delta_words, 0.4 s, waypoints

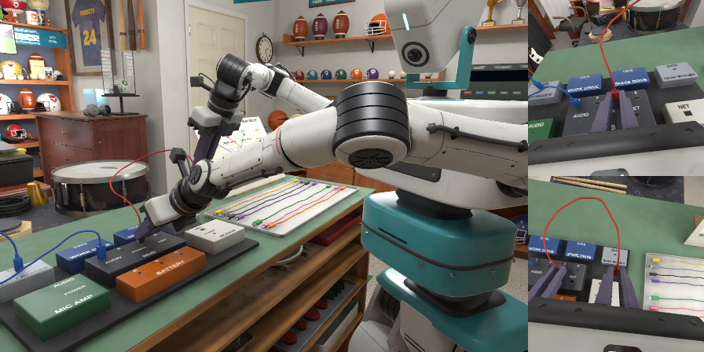R -160 190 864, -37 89 27, 59 0 81, 12. L -259 301 724, -65 58 48, 59 0 81, 15. Base. Camera 380, 0 23 97, 100 -1 0

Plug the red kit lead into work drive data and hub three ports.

R up 1 close 12 L down 9 tipaway 0 close 15 B500500500
